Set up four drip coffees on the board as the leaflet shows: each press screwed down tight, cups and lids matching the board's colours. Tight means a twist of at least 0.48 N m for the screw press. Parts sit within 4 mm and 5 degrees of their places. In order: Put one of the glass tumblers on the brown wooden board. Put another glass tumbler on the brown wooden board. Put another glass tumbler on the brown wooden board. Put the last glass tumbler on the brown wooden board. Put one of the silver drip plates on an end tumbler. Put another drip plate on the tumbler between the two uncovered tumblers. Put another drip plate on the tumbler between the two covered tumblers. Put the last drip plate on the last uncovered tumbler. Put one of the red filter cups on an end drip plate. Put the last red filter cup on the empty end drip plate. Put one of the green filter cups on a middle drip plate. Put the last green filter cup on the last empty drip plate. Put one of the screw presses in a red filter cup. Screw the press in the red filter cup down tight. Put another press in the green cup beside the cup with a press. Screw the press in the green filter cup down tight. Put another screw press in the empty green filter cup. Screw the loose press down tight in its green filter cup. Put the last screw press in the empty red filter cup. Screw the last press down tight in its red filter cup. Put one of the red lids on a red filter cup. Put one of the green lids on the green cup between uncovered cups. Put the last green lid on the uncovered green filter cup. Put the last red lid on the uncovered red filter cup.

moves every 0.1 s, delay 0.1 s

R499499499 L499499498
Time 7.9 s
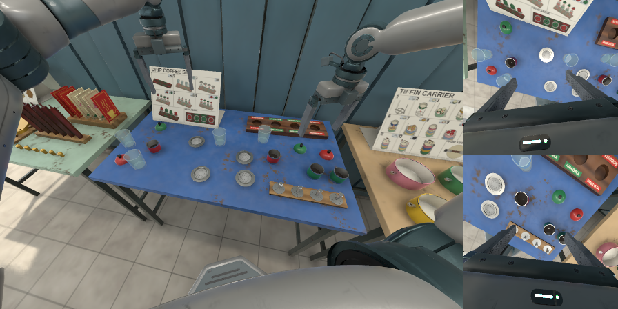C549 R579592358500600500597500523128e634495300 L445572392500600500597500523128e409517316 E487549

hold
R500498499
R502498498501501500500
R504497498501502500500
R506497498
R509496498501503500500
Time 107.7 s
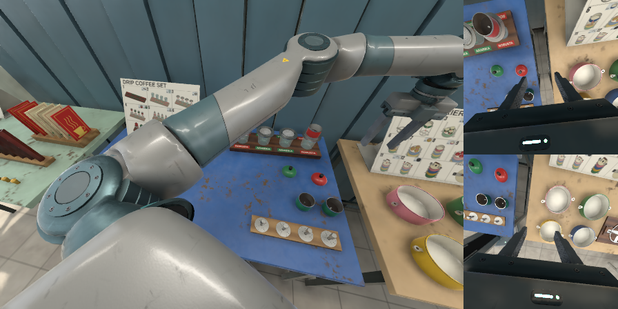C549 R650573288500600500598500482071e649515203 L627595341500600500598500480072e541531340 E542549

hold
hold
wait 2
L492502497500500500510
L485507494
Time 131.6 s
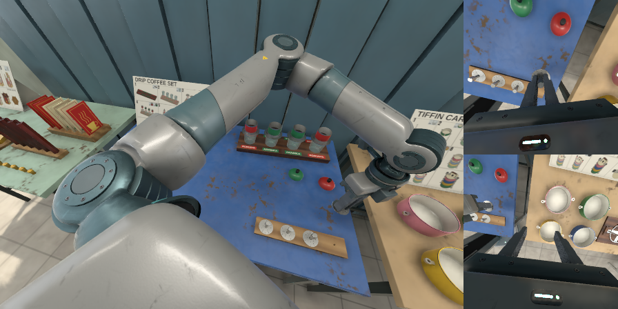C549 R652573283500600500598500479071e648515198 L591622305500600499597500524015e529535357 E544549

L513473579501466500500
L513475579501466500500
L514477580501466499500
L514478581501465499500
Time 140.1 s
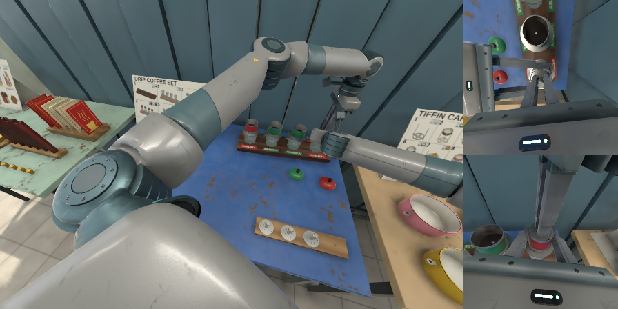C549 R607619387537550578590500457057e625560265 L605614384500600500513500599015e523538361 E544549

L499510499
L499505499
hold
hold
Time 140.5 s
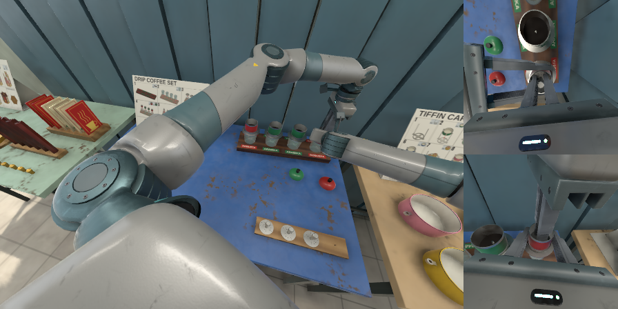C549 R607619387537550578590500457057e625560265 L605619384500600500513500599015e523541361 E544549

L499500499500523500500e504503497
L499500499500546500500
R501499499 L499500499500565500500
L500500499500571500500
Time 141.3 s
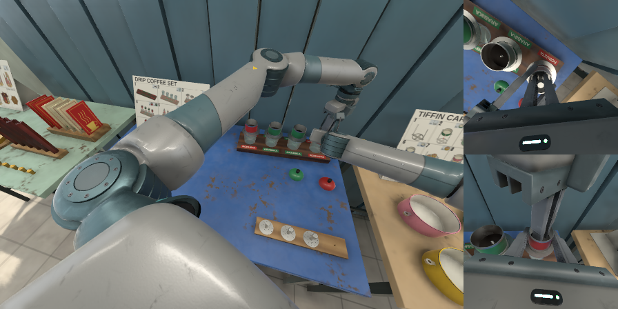C549 R607619387537550578590500457057e625561265 L606620384500600500595500530015e523544362 E544549

L499499498500573500500
L499499499500573500500
L499499499500573500500
L499499499500573500500e502507498
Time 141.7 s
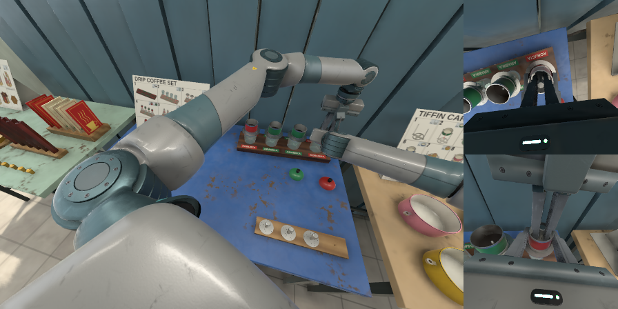C549 R607619387537550578590500457057e625560265 L606619384500600500591500458015e523544362 E544549

L499499499500573500500
L499499499500573500500e504504497
L498499499500573500500
L498499499500573500500
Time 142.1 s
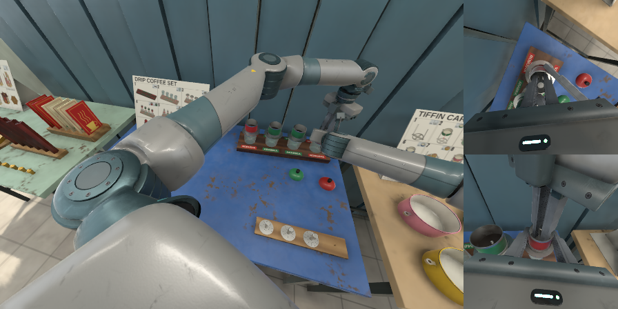C549 R607619387537550578590500457057e625560265 L606620384500600500530500404015e523546362 E544549

R500499499 L498499499500573500500e504503497
L498499499500573500500
L499499499500573500500
L499499499500573500500
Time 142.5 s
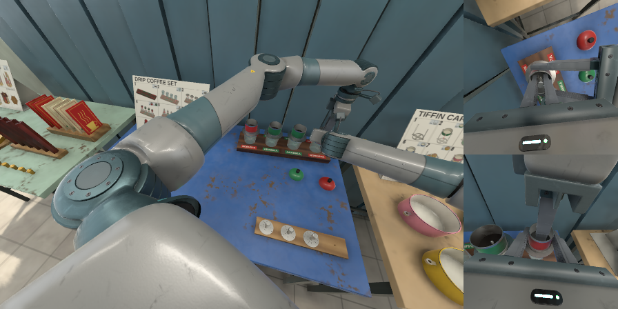C549 R607619387537550578590500457057e625560265 L606619384500600500448500414015e523546362 E544549

L499499499500573500500e504504497
L499499499500573500500
L499499499500573500500
L499499499500573500500e504505497
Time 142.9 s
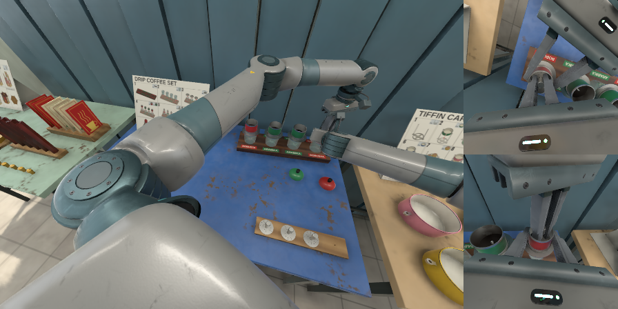C549 R607619387537550578590500457057e625560265 L606620384500600500402500482015e523547362 E544549

L499499499500573500500
L498499499500573500500
Re499502502 L498499499500572500500e503503497
L498499499500556500500
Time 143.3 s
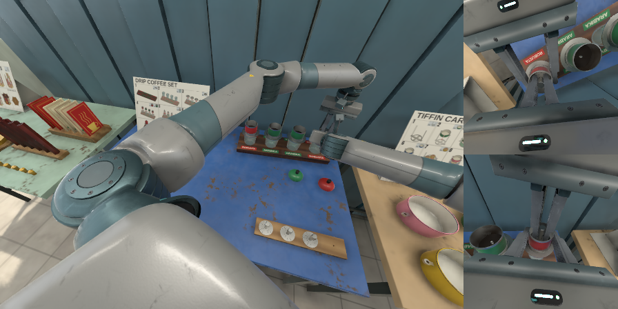C549 R607621387537550578590500457057e625562265 L606622384500600500428500569015e523550362 E544549

L499499499500534500500
hold
hold
hold
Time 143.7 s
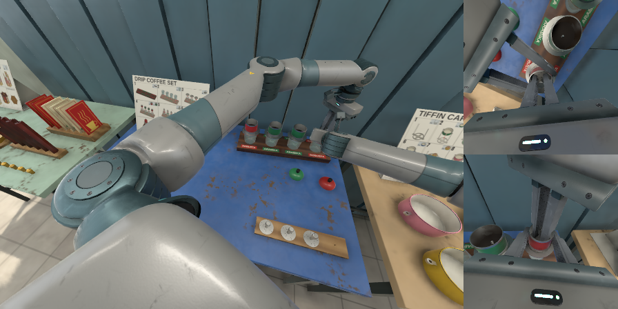C549 R607619387537550578590500457057e625559265 L606619384500600500460500592015e523548362 E544549

hold
L499499499500500500510
L499499499500500500505
hold
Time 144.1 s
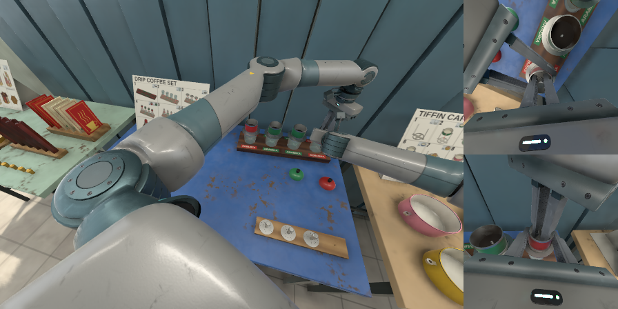C549 R607619387537550578590500457057e625559265 L606620384500600500460500592025e523548362 E544549

L499499498
L499498498500493500500
L499497498500471500500
L499496498500449500500e505498497
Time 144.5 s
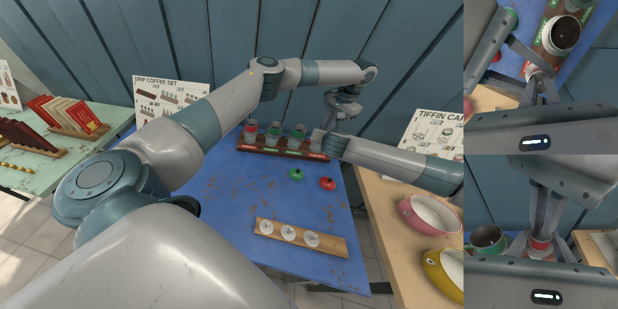C549 R607619387537550578590500457057e625559265 L606620384500600500459500591020e523548362 E544549

L499497498500434500500e505498497
L499497499500429500500
L499498499500427500500
L500498499500426500500e506499496
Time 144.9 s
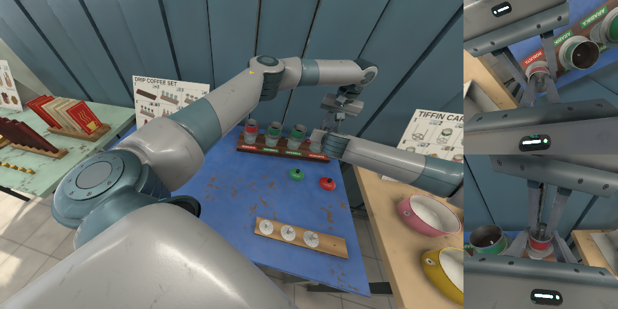C549 R607619387537550578590500457057e625560265 L605619384500600500412500548020e522547362 E544549

L499499499500426500500
L500499498500427500500
L499499498500427500500
L499499498500427500500e506501497
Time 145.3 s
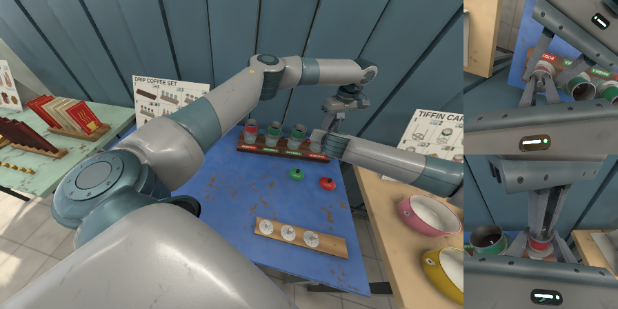C549 R607619387537550578590500457057e625560265 L606619384500600500410500456020e522547362 E544549

L499499499500426501500
L499498499500426501500e506496494
L499498499500426500500
L499498498500427500500
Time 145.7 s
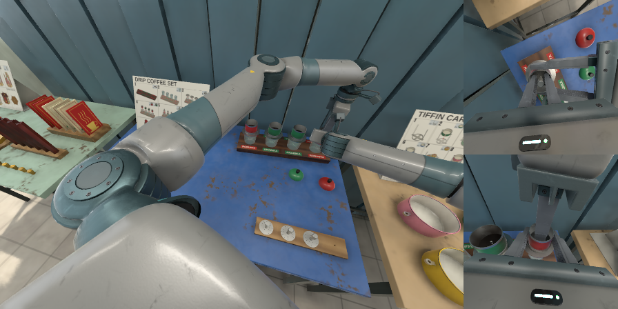C549 R607619387537550578590500457057e625560265 L606619384500600500474500404020e523545362 E544549

L499499498500427500500
L499499499500427500500e507499496
L499499499500427500500
L500499499500427500500
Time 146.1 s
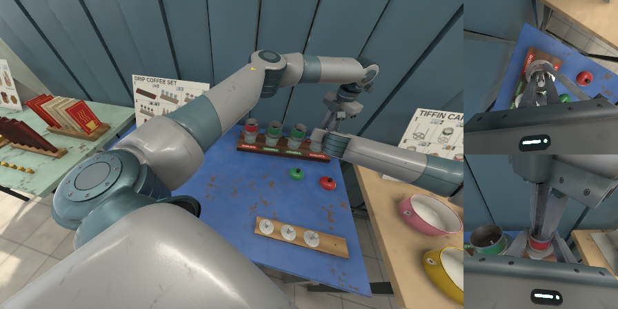C549 R607618387537550578590500457057e625559265 L605619384500600500555500416020e523544362 E544549

L500499498500426500500
L499499498500426500500e506499496
L499499498500426500500
L499498499500427500500
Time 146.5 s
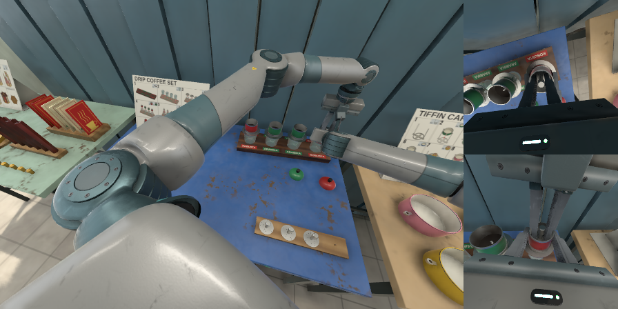C549 R607619387537550578590500457057e625559265 L606619384500600500597500475020e523544362 E544549

L499499498500427500500e504498496
L499500499500427500500
L499500498500427500500
L500500499500427500500
